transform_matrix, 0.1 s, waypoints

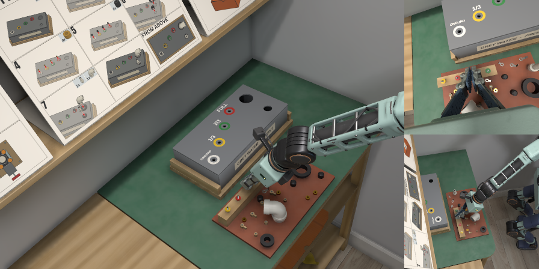R 563 314 874, 50 18 -85, 35 -94 0, 3. Base. Camera -103 726 1871, 64 -28 -71, -49 -87 -10
matrix: 0.793 0.351 0.498 0.563 0.299 -0.936 0.184 0.314 0.531 0.004 -0.847 0.874; gripper: 0.003
base: 0.000 0.000 0.000

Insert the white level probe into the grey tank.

matrix: 0.790 0.360 0.496 0.563 0.307 -0.933 0.188 0.314 0.531 0.004 -0.848 0.924; gripper: 0.000
